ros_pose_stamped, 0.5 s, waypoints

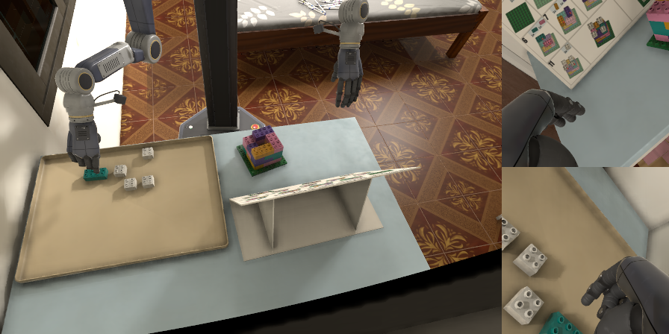R 553 -329 77, 2 -17 -99, 98 21 -1, 23, tips 15 21 125, 15 73 126, 6 43 74, -10 40 66, -21 40 59. L 303 411 132, 0 0 -100, -100 0 0, 96, tips 15 12 123, 21 -106 124, 4 -106 125, -12 -107 122, -28 -104 102. Base. Camera 1063 81 836, -55 4 -84, 2 100 4
right_pose: {position: {x: 0.5525, y: -0.3290, z: 0.0767}, orientation: {x: 0.627, y: 0.775, z: -0.059, w: 0.061}}
right_gripper: {position: 0.0226}
right_thumb: {thumb_x: 0.0147, thumb_y: 0.0207, thumb_z: 0.1248}
right_index: {index_x: 0.0148, index_y: 0.0734, index_z: 0.1257}
right_middle: {middle_x: 0.0065, middle_y: 0.0433, middle_z: 0.0741}
right_ring: {ring_x: -0.0097, ring_y: 0.0400, ring_z: 0.0660}
right_little: {little_x: -0.0210, little_y: 0.0396, little_z: 0.0591}
left_pose: {position: {x: 0.3033, y: 0.4106, z: 0.1322}, orientation: {x: 0.708, y: -0.707, z: -0.002, w: 0.001}}
left_gripper: {position: 0.0960}
left_thumb: {thumb_x: 0.0150, thumb_y: 0.0122, thumb_z: 0.1230}
left_index: {index_x: 0.0211, index_y: -0.1060, index_z: 0.1241}
left_middle: {middle_x: 0.0038, middle_y: -0.1063, middle_z: 0.1253}
left_ring: {ring_x: -0.0125, ring_y: -0.1069, ring_z: 0.1215}
left_little: {little_x: -0.0281, little_y: -0.1044, little_z: 0.1022}
base: {forward: 0.0000, left: 0.0000, turn_left: 0.000}

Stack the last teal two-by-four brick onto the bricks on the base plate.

right_pose: {position: {x: 0.5568, y: -0.3680, z: 0.0570}, orientation: {x: 0.661, y: 0.743, z: -0.073, w: 0.076}}
right_gripper: {position: 0.0221}
right_thumb: {thumb_x: 0.0152, thumb_y: 0.0207, thumb_z: 0.1251}
right_index: {index_x: 0.0147, index_y: 0.0730, index_z: 0.1257}
right_middle: {middle_x: 0.0064, middle_y: 0.0439, middle_z: 0.0740}
right_ring: {ring_x: -0.0098, ring_y: 0.0402, ring_z: 0.0656}
right_little: {little_x: -0.0208, little_y: 0.0396, little_z: 0.0592}
left_pose: {position: {x: 0.3033, y: 0.4106, z: 0.1322}, orientation: {x: 0.708, y: -0.707, z: -0.002, w: 0.000}}
left_thumb: {thumb_x: 0.0150, thumb_y: 0.0120, thumb_z: 0.1231}
left_index: {index_x: 0.0211, index_y: -0.1057, index_z: 0.1242}
left_middle: {middle_x: 0.0038, middle_y: -0.1062, middle_z: 0.1254}
left_ring: {ring_x: -0.0126, ring_y: -0.1069, ring_z: 0.1215}
base: {forward: 0.0000, left: 0.0001, turn_left: 0.001}
